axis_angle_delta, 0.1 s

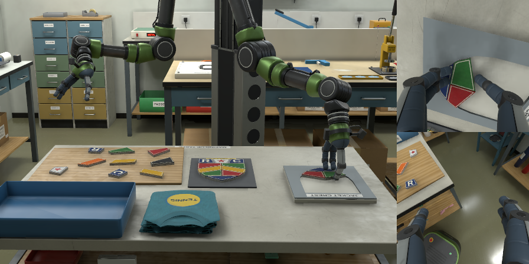R 542 -150 998, 54 36 -76, 52 -85 -2, 126, tips 0 -75 146, 12 74 147, -12 74 147. L 29 753 885, -4 -13 -99, 38 91 -14, 45, tips 0 31 145, 12 -30 146, -12 -32 147. Base. Camera 1111 1886 1435, -46 -84 -27, -87 48 0

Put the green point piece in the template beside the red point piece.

right position: 0.0 0.0 0.0; rotation: 1.00 -0.05 -0.02 0.1
left position: 0.0 0.0 0.2; gripper: 4.6; thumb: 0.0 0.0 0.0; index: 0.0 -0.1 0.0; middle: 0.0 0.1 -0.1
base: 0.0 0.0 0.0
